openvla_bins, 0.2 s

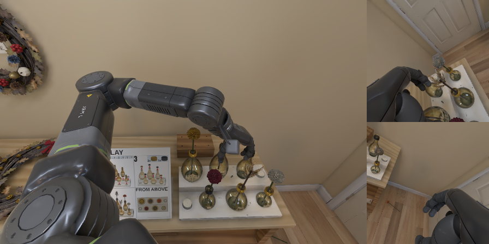R 533 242 60, 0 80 60, 30 -57 76, 43, tips 15 18 124, 24 76 126, 7 76 125, -10 40 66, -21 39 60. L 155 110 472, 0 76 65, -97 15 -19, 65, tips 15 -7 125, 24 -87 126, 6 -87 126, -10 -40 66, -22 -40 60. Base. Head 43 37. Camera 1495, 0 -80 -60

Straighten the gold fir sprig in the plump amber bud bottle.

129 128 129 128 128 128 115 128 128 128 128 128 128 128 128 128 128 128 128 128 128 128 156 125 128 123 107 111 174 128 128 128 128 128 128 128 128 128 128 128 128 128 128 128 128 128 128 128 128
